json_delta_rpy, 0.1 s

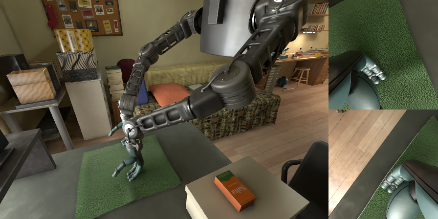R 601 -105 51, 77 -4 -64, -63 5 -77, 72, tips 15 3 124, 21 90 125, 4 90 125, -12 90 122. L 620 147 45, 75 10 -65, 64 11 76, 69, tips 15 -4 124, 21 -88 126, 4 -88 125, -12 -90 122. Base. Camera 639 584 563, -38 -80 -47, -90 43 -2

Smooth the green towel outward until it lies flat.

{"right": {"position": {"x": 0.0, "y": 1.0, "z": -4.0}}, "left": {"grip": 0.80, "middle": {"middle_x": -1.0, "middle_y": -0.7, "middle_z": -0.1}}}
